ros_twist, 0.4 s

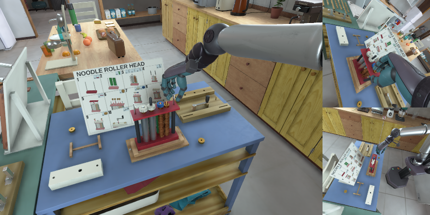R 590 -59 276, 2 1 -100, 94 35 2, 17, tips 15 31 124, 21 63 125, 4 63 125, -13 63 122, -28 65 110. Base. Camera 201 308 645, 62 -49 -61, -64 -77 -3

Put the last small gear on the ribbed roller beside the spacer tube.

twist: {linear: {x: -0.001, y: -0.001, z: 0.000}, angular: {x: 0.00, y: 0.00, z: 0.00}}
gripper: {position: 0.017}
thumb: {thumb_x: 0.000, thumb_y: 0.000, thumb_z: 0.000}
index: {index_x: 0.000, index_y: 0.000, index_z: 0.000}
middle: {middle_x: 0.000, middle_y: 0.000, middle_z: 0.000}
ring: {ring_x: 0.000, ring_y: 0.000, ring_z: 0.000}
little: {little_x: 0.000, little_y: 0.000, little_z: 0.000}
cmd_vel: {linear: {x: -0.077, y: -0.292}, angular: {z: 0.435}}
